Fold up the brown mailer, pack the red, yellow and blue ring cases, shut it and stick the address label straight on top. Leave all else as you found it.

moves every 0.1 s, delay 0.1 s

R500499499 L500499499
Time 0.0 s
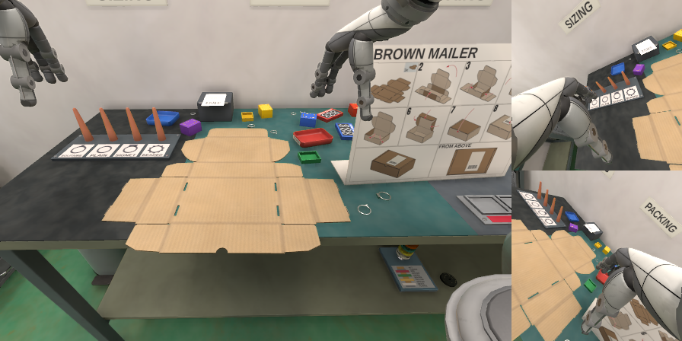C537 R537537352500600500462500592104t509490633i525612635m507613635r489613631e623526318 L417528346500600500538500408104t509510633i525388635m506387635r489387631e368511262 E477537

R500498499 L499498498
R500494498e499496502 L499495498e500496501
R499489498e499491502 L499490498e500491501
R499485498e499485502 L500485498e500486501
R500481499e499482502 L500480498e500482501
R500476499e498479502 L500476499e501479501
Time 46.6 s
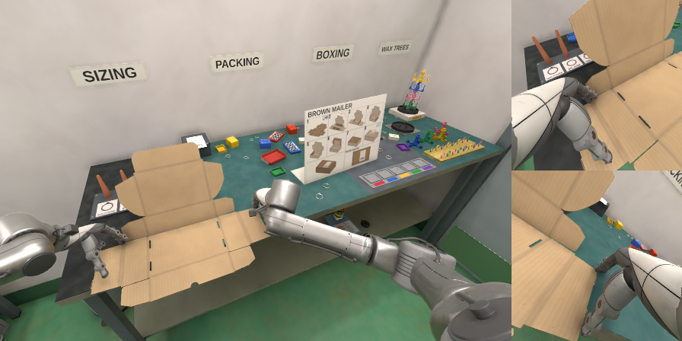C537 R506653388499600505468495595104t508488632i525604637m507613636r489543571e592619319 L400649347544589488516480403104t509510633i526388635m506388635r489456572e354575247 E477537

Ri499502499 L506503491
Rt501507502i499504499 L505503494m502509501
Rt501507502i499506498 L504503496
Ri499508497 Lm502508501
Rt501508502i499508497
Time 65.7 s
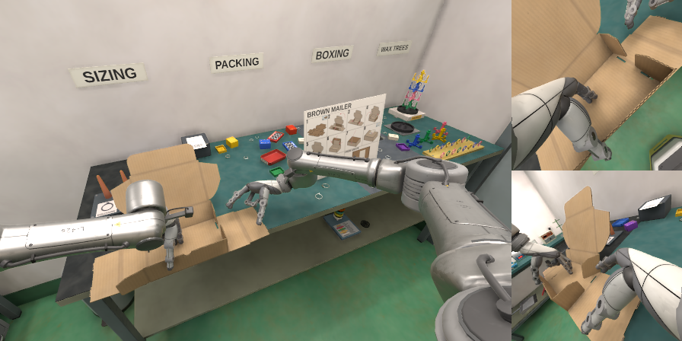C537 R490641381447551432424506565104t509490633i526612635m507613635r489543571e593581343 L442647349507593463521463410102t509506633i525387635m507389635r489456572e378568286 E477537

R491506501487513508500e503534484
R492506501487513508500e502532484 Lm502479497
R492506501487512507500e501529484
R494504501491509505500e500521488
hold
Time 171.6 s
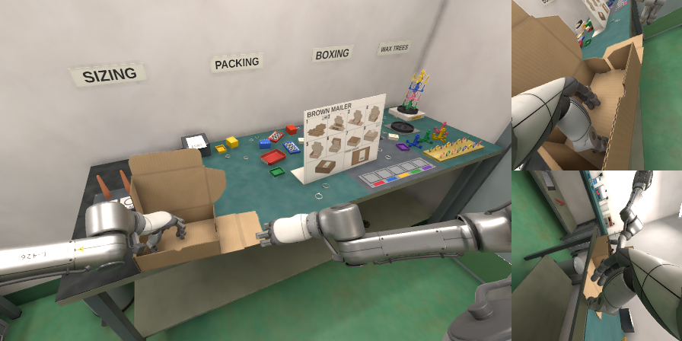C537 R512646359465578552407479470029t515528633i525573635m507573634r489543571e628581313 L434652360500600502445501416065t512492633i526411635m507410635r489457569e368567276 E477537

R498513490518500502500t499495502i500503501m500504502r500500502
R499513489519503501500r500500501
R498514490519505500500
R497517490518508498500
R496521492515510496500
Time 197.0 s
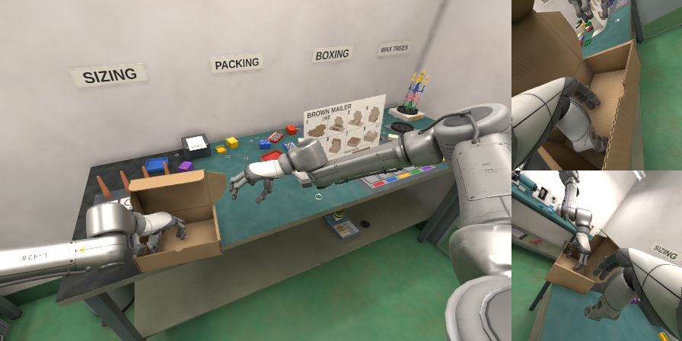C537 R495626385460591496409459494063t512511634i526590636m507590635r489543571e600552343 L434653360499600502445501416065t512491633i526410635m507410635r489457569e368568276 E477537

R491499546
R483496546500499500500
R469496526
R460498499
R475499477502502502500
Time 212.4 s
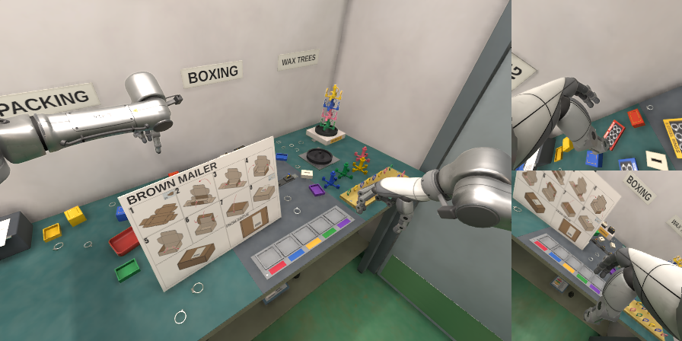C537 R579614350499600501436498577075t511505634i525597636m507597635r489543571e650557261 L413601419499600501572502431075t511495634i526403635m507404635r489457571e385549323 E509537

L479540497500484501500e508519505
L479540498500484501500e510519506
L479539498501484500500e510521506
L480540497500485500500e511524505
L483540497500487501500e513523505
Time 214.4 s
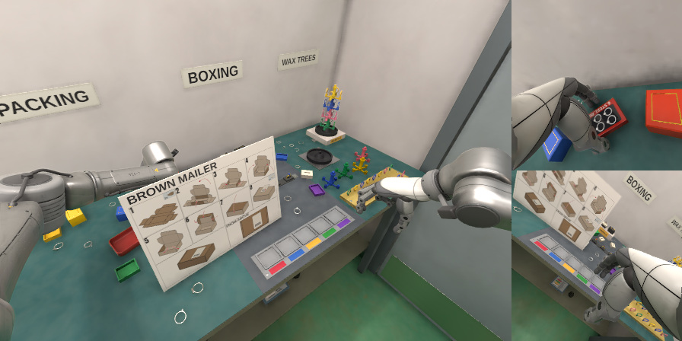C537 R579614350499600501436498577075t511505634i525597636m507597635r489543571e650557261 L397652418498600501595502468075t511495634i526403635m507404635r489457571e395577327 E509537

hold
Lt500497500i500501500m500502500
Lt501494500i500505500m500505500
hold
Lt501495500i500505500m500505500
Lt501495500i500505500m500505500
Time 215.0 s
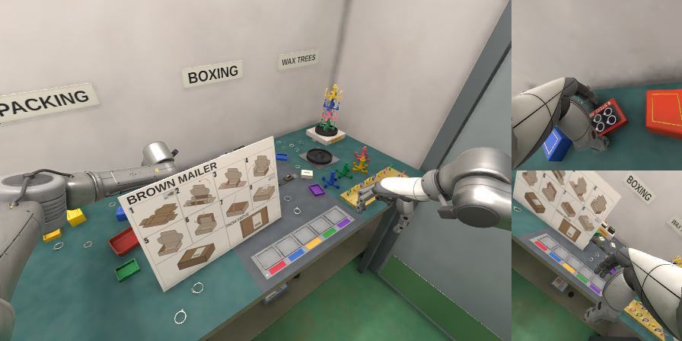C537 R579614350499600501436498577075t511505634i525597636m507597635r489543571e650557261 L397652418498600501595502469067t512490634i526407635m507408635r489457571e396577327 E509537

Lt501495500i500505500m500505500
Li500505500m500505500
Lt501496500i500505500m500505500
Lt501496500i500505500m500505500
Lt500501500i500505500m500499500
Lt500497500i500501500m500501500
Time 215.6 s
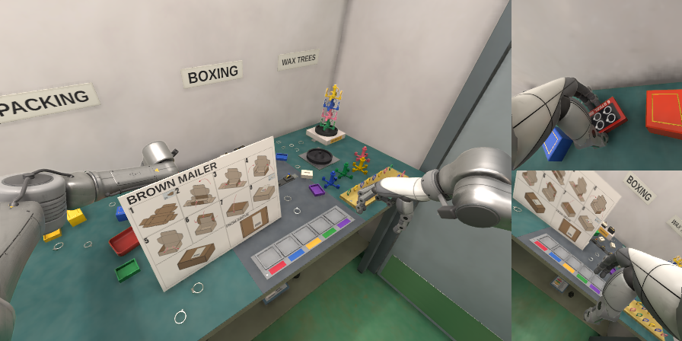C537 R579614350499600501436498577075t511505634i525597636m507597635r489543571e650557261 L397652418498600501595502469054t513485634i526415636m507415635r489457571e396577327 E509537

Lt501490499i500503499m500503499r500500498
Lt501484498i499505499m500507498r500500497
Lt501485498i499506499r500500497
Lt501485498i499508499m500508498r500500497
Lt501485498m500508499r500500497
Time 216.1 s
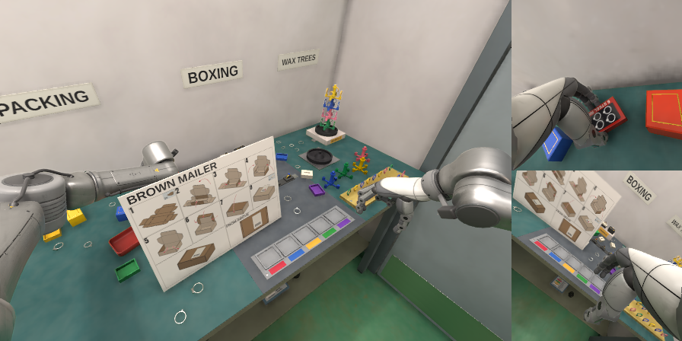C537 R579614350499600501436498577075t511505634i525597636m507597635r489543571e650557261 L397652418498600501595502469051t513483634i526416635m507416635r489457568e396577327 E509537

Lt501486498r500500497
Lt501485498r500500497
Lt501485498r500499497
L500498498t501485498r500499497
L500491499t501485498r500499497
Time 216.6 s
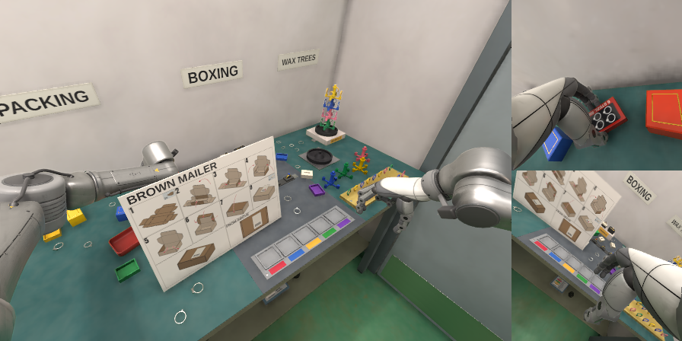C537 R579614350499600501436498577075t511505634i525597636m507597635r489543571e650557261 L397652418498600501595502469051t513483634i526416635m507416635r489456563e395577327 E509537

L500483499t501485498r500499498e499491501
L500472499t501485498e497483503
L500464498t501485498r500498499
L500458499t501485498
L500458499t501485498
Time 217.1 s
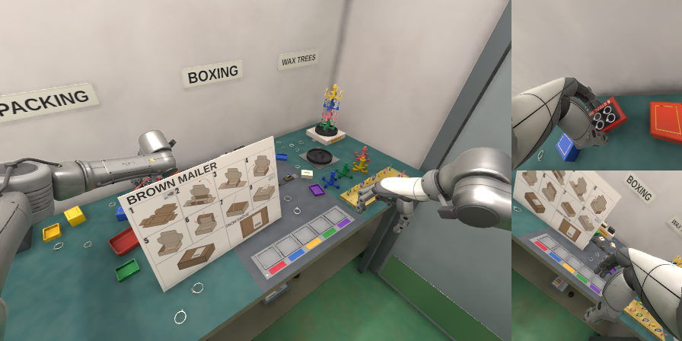C537 R579614350499600501436498577075t511505634i525597636m507597635r489543571e650557261 L397640418498600501595502469051t513483634i526416635m507416635r489454561e392571326 E509537

L500472499t501485498
Lt501485498
Lt500485498
Lt500485498
Lt500485498
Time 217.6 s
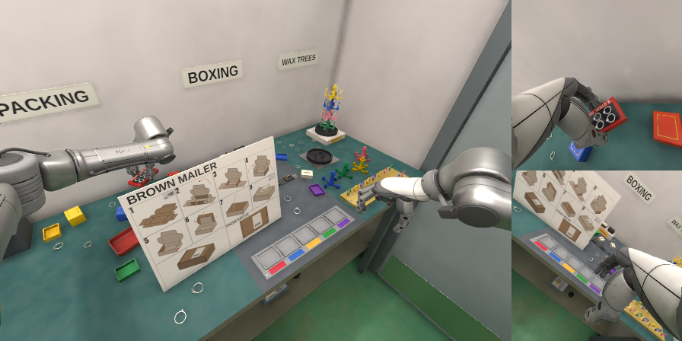C537 R579614350499600501436498577075t511505634i525597636m507597635r489543571e650557261 L397631418498600501595502469051t513483634i526416635m507416635r489453560e391565326 E509537

Lt500485498
L499498498t500485498
L499498498t500485498
Lt500485498
Lt500485498
Lt500485498
Lt500485498
L505491494500504500500t500485498
L514477487500511500500t500485498
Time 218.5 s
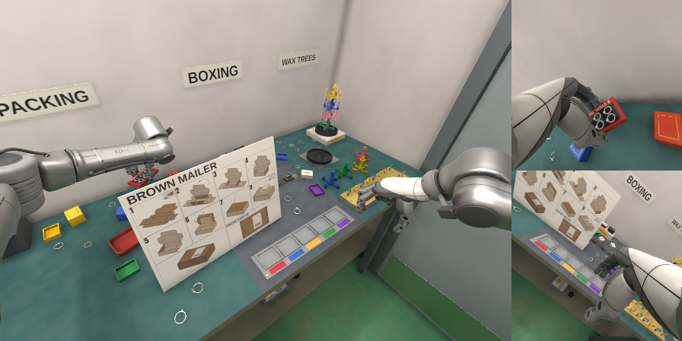C537 R579614350499600501436498577075t511505634i525597636m507597635r489543571e650557261 L397631418498600501595502469051t513483634i526416635m507416635r489453560e390565326 E509537

L521465481500516500500t500485498e480477488
L524461479500518500500t500485498
L525461480500518500500t500485498
L525462480499518500500t500485498
L524462480499518500500t500485498
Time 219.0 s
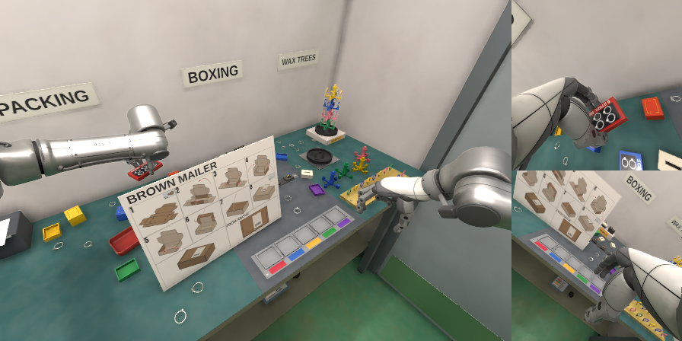C537 R579613350499600501436498577075t511505634i525597636m507597635r489543571e650557261 L407615410498600502584503446051t513483634i526416635m507416635r489453560e380555320 E509537

L524461480499518499500t500485498
L524462480499518499500t500485498
L524462480500518499500t500485498e492479490
L519469484500515500500t500485498
L510483491t500485498
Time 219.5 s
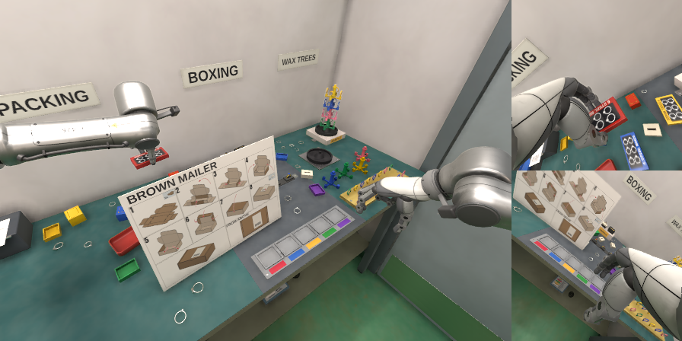C537 R579613350499600501436498577075t511505634i525597636m507597635r489543571e650557261 L419597400498600502562503422051t513483634i526416635m507416635r489453560e374545313 E509537

Lt500485498
Lt500485498
Lt500485498
Lt500485498
Lt500485498
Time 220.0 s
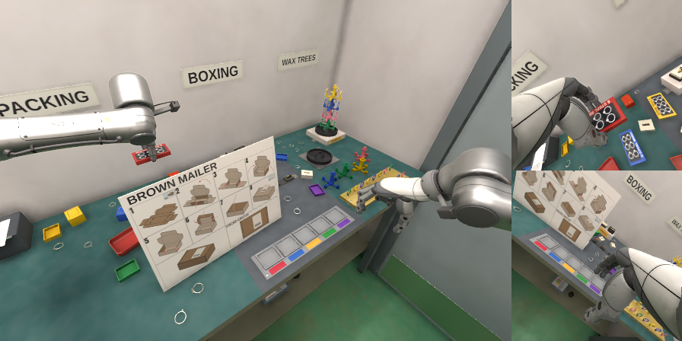C537 R579614350499600501436498577075t511505634i525597636m507597635r489543571e650557261 L422593398498600502557503418051t513483634i526416635m507416635r489453560e373543311 E509537

Lt500485498 B494498507
Lt500485498 B484493518
Lt500485498 B473488531
Lt500485498 B463483543
Lt500485498 B454479554
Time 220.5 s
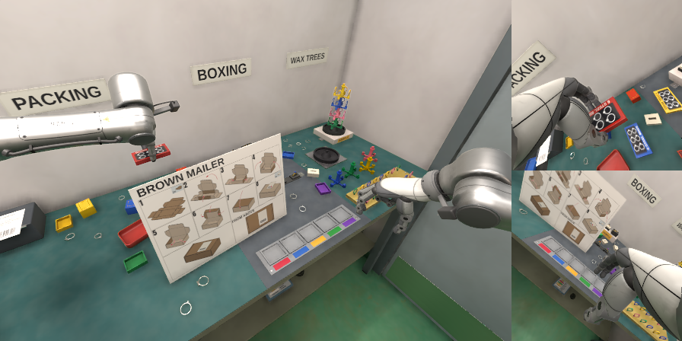C537 R579614349499600501436498577075t511505634i525597636m507597635r489543571e650557259 L422593397498600502557502418051t513483634i526416635m507416635r489453560e372542305 E509537

Lt500485498 B447475562
Lt500485498 B442473568
Lt500485498 B439471571
Lt500485498 B439471573
Lt500485498 B441471570
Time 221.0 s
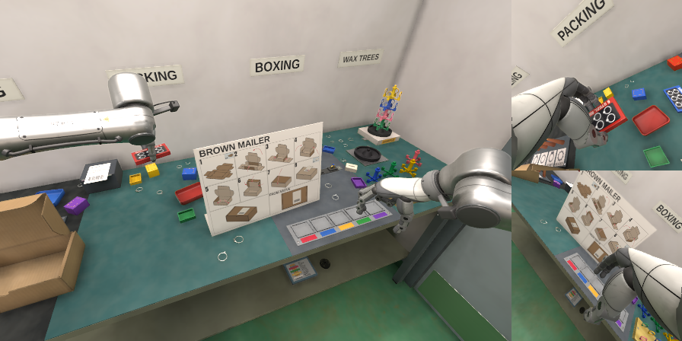C537 R579614350499600501436498577075t511505634i525597636m507597635r489543571e651557261 L422593398499600502557502418051t513483634i526416635m507416635r489453560e373543311 E509537

Lt500485498 B445473566
Lt500485498 B450477559
Lt500485498 B458481550
Lt500485498 B467486538
Lt500485498 B478490526
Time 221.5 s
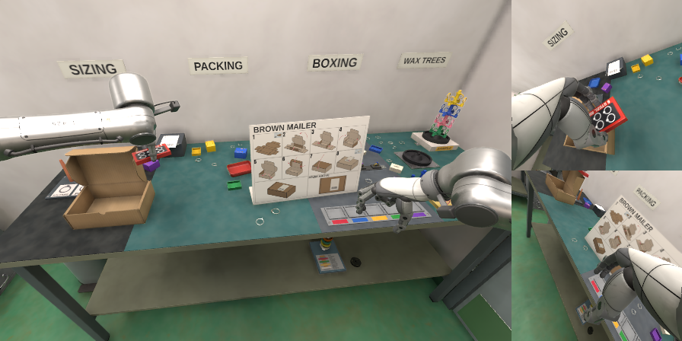C537 R579614351499600502436498577075t511505634i525597636m507597635r489543571e650558263 L422593399499600502557503418051t513483634i526416635m507416635r489453560e373543310 E509537

Lt500485498 B490496512
Lt500485498
Lt500485498
Lt500485498
Lt500485498
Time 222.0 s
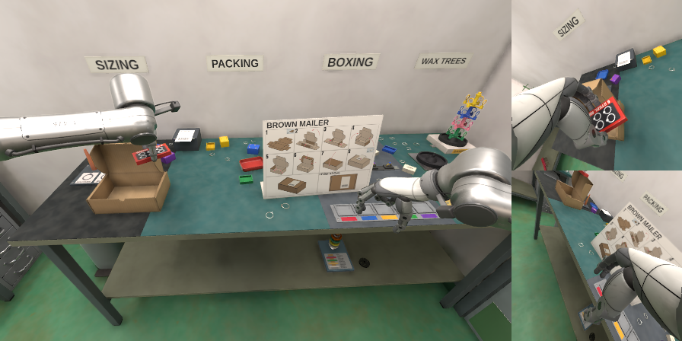C537 R579614351499600501436498577075t511505634i525597636m507597635r489543571e650557261 L422593399498600502557502418051t513483634i526416635m507416635r489453560e373543312 E509537

Lt500485498
Lt500485498
Lt500485498
Lt500485498
Lt500485498
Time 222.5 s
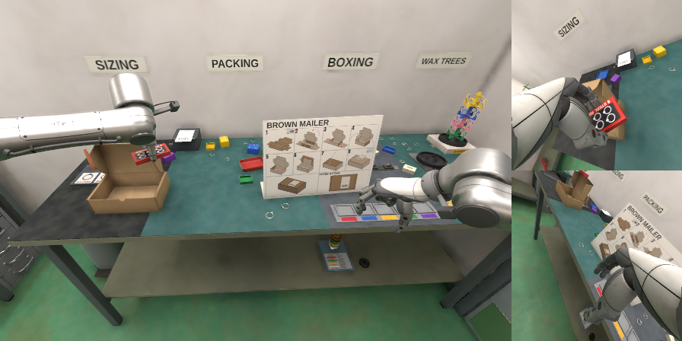C537 R579614350499600502436498577075t511505634i525597636m507597635r489543571e650557261 L422593398498600502557503418051t513483634i526416635m507416635r489453560e373543312 E509537

Lt500485498
L494503496500503500500t499485498
L478516493500510500500t499485498
L464527491500515500500t499485498
L457532489500518499500t499485498
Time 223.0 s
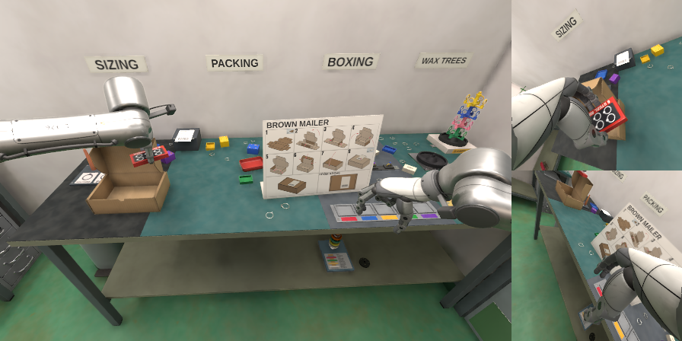C537 R579614350499600501436498577075t511505634i525597636m507597635r489543571e650557261 L418596397498600502552503415051t513483634i526416635m507416635r489453560e369543308 E509537

L458533491501518499500t499485498
L460534495501518500500t499485498
L462535501502517500500t499485498
L462537505502517500500t499485498
L465536511502516500500t499485498
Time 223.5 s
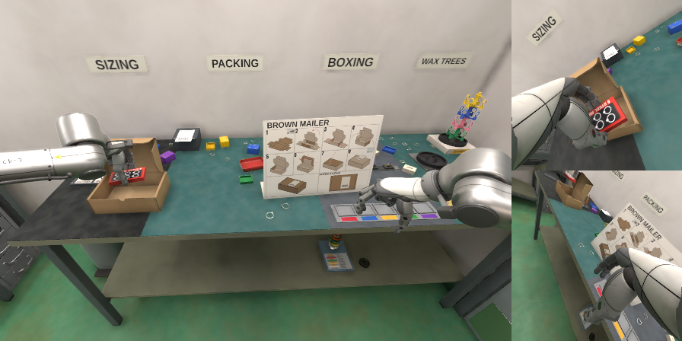C537 R579614351499600502436498577075t511505634i525597636m507597635r489543571e650557261 L398614395499600503523503403051t513483634i526416635m507416635r489453560e359545292 E509537

L470532520502515500500t499485498e504512509
L478529528501511500500t499485498
L489527532500503500500t499485498
L497530527498497500500t499485498
L501533517t499485498i500507500
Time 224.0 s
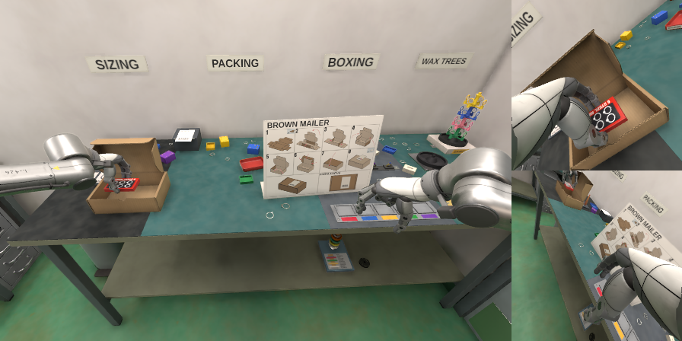C537 R579614351499600502436498577075t511505634i525597636m507597635r489543571e651557261 L384631406500600504502504400051t513483634i526416635m507416635r489453560e362552297 E509537

L502535507t499485498
L501533502t499485498
L501528501501499500500t499485498
L501520500t499485498
L501512499t499485498
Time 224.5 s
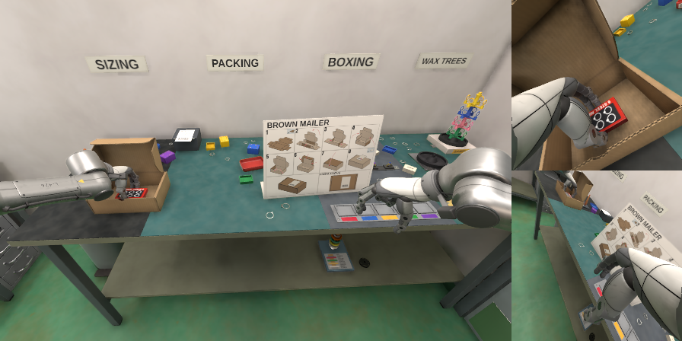C537 R579614350499600502436498577075t511505634i525597636m507597635r489543571e650557261 L384648411500600502505502400051t513483634i526417636m507416635r489453560e367564304 E509537

L500505498t499485498
Lt499485498
Lt499485498
Lt499485498
Lt499485498
Lt499485498
L501498500t500485498
Lt500485498
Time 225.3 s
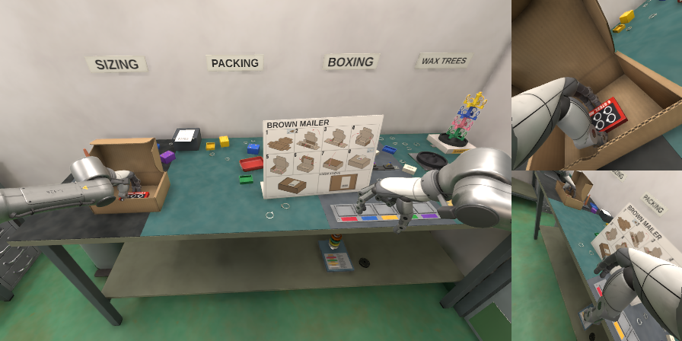C537 R579614350499600501436498577075t511505634i525597636m507597635r489543571e650557261 L384652411500600502505502400051t513483634i526417636m507416635r489453560e367567304 E509537

Lt500485498
Lt500485498
Lt500485498
Lt500487498i499506499m499506498
Lt500495500i500502500m500503500
Lt500501500i500499500m500499500
hold
Li500499500m500499500
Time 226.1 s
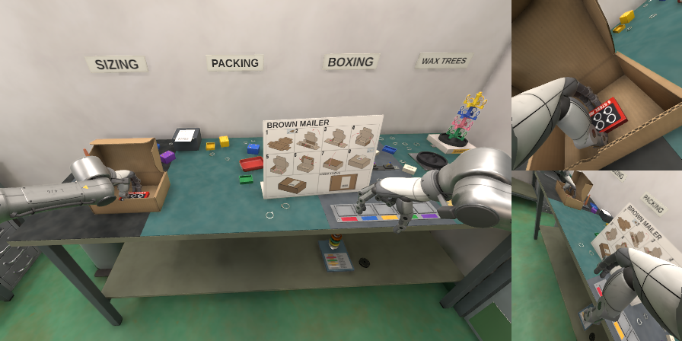C537 R579614350499600501436498577075t511505634i525597636m507597635r489543571e650557261 L384652411500600502505502400054t513485634i526415636m507415635r489453560e368567304 E509537

Lt500501500i500499500m500499500
Lt500502500i500498500m500498500
Lt499506500i500493500m500494500r500501502
Lt499508500i500491500m500492500r500501505
Lt499508500i499491500m500491500r500501506
Lr500501506
Lr500501505
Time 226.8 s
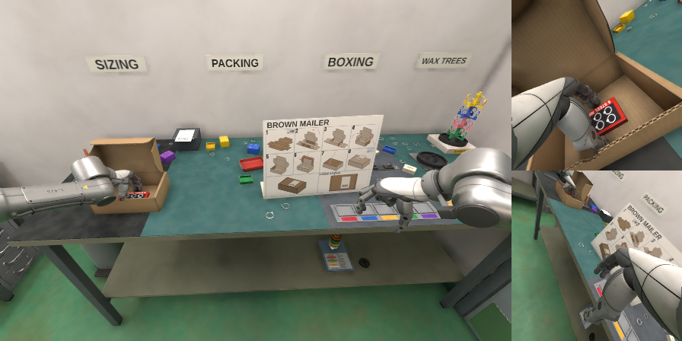C537 R579614350499600501436498577075t511505634i525597636m507597635r489543571e650557261 L384652411500600502505502400073t511494634i526405636m507405636r489455566e368567304 E509537

Lr500502504
Lr500501503
hold
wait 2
L501489498
L501477498
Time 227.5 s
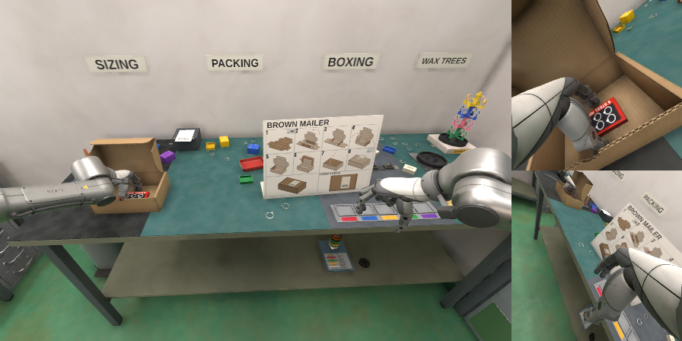C537 R579614350499600501436498577075t511505634i525597636m507597635r489543571e650557261 L384652411500600502505502400076t511495634i525404636m507403635r489456571e368567304 E509537

L500462497e495476497
L499453494500502500500e493469493
L496454485502507500500e487469483
L492465476504513500500e484470475
L492478471505517500500e484476472
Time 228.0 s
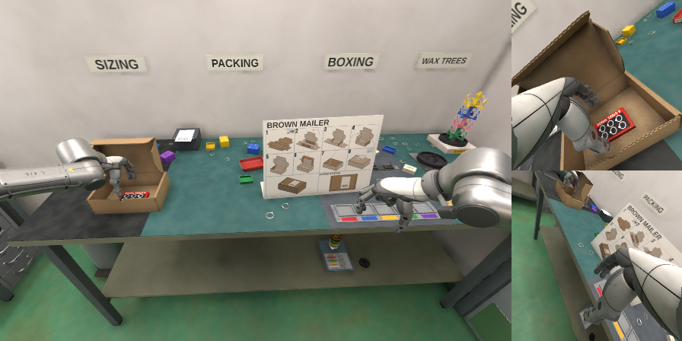C537 R579614350499600501436498577075t511505634i525597636m507597635r489543571e650557261 L384634409500600504501504400076t511495634i525404636m507403635r489456571e363555299 E509537

L496485472504519499500
L515492480502519499500
L537494490500519500500
L552496497498520501500
L554496498498520501500
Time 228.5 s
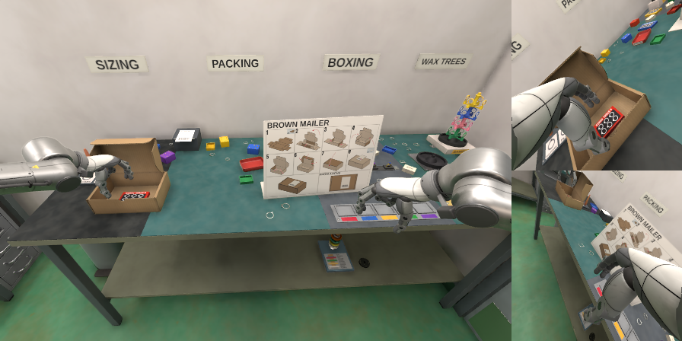C537 R579614351499600501436498577075t511505634i525597636m507597635r489543571e651557262 L388627399502600509470510405076t511495634i525404636m507403635r489456571e359545291 E509537

L553495497498519501500
L552495496498519501500
L552494496498519501500e516500525
L552495497497519501500e518503527
L553495498497519501500e519507527
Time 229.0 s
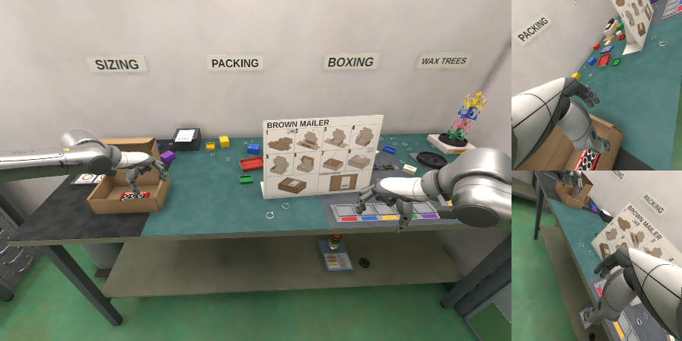C537 R579614350499600501436498577075t511505634i525597636m507597635r489543571e650557261 L416625397502600505439506421076t511495634i525404636m507403635r489456571e364545300 E509537

L551496498498519501500e519508525
L535496497499513500500e515505519
hold
L501498498
L499499499
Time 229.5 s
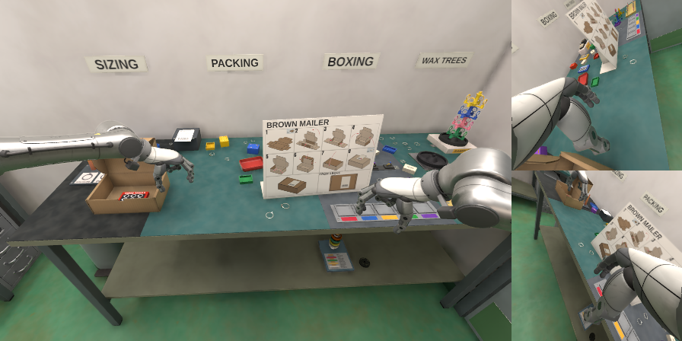C537 R579614350499600501436498577075t511505634i525597636m507597635r489543571e650557261 L435623396502600501420502439076t511495634i525404636m507403635r489456571e370547309 E509537

hold
B503501497
B510503492
B519506484
B528509477
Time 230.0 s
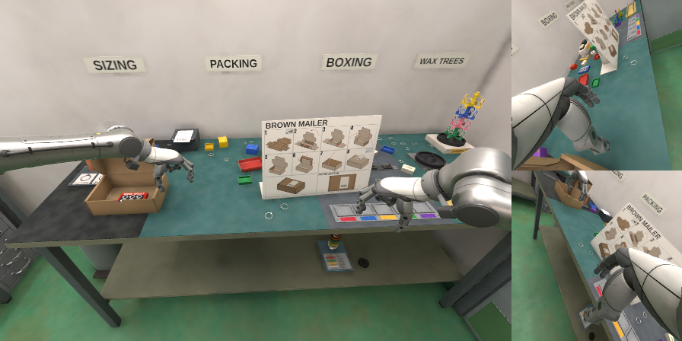C537 R579613351499600502436498577075t511505634i525597636m507597635r489543571e650557262 L435623397502600502421503439076t511495634i525404636m507403635r489456571e371547311 E509537

B535511470
B542513465
B548515461
B552516457
B554516455
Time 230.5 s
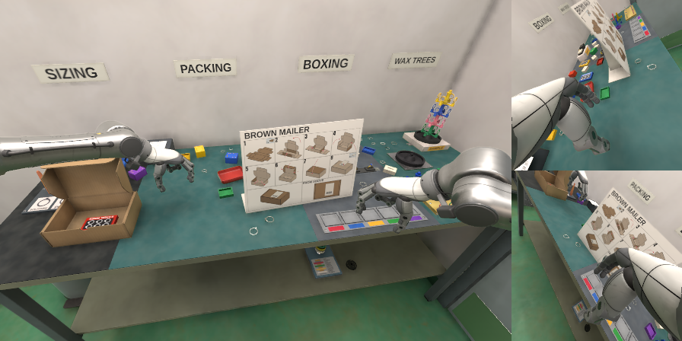C537 R579614351499600502436498577075t511505634i525597636m507597635r489543571e650557262 L435623397502600501421503439076t511495634i525404636m507403635r489456571e371547310 E509537

B556516453
B557516453
B555516454
B551515457
B546514461
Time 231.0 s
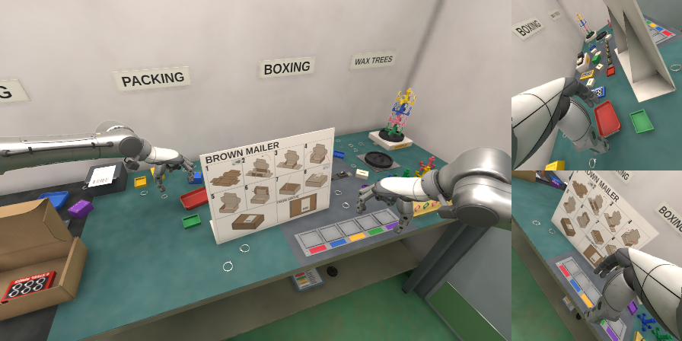C537 R579614350499600501436498577075t511505634i525597636m507597635r489543571e651557261 L435623396502600501421502439076t511495634i525404636m507403635r489456571e372547313 E509537

B541513465
B534511471
B527508477
B519506484
B510503492
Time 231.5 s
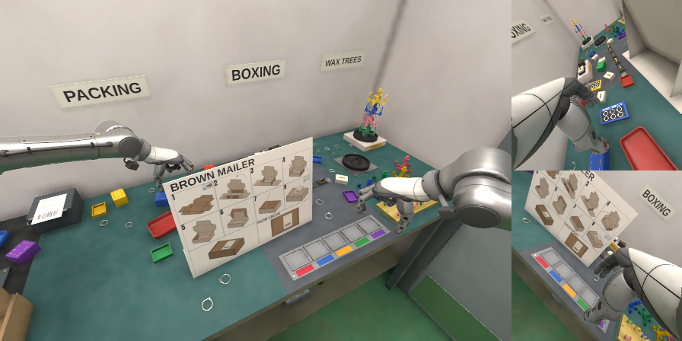C537 R579614350499600501436498577075t511505634i525597636m507597635r489543571e651557260 L435623396502600501421502439076t511495634i525404636m507403635r489456571e371547310 E509537

hold
hold
hold
hold
hold
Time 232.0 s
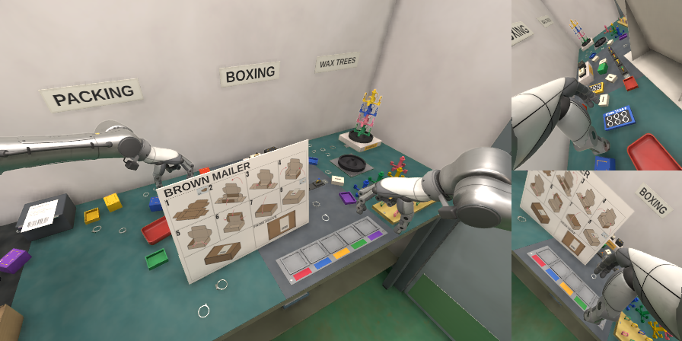C537 R579613350499600502436498577075t511505634i525597636m507597635r489543571e650557261 L435623397502600502421503439076t511495634i525404636m507403635r489456571e370547310 E509537

hold
hold
hold
L509506501500506500500
L518513504500512500500
